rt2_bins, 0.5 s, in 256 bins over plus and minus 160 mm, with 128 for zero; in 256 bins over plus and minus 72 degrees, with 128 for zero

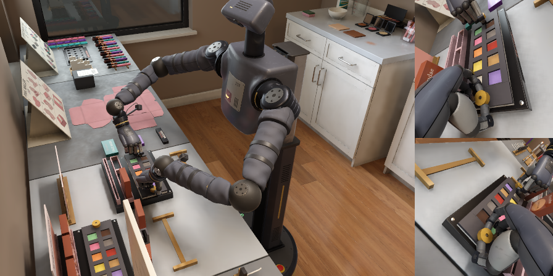R 473 -209 39, 0 1 -100, -27 96 1, 9, tips 20 30 106, 19 65 107, 7 44 64, -10 41 57, -22 41 52. L 472 48 39, 0 1 -100, -34 94 0, 10, tips 16 -30 106, 19 -65 107, 7 -44 65, -10 -41 57, -21 -40 53. Base. Camera 726 1104 1019, -34 -75 -56, -91 41 1

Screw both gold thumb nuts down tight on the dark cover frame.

0 128 128 128 128 128 103 255 128 128 128 128 128 128 128 128 127 127 129 126 128 128 128 128 128 128 128 128 104 255 128 128 128 128 128 128 128 127 127 128 127 127 128 127 127 128 128 128
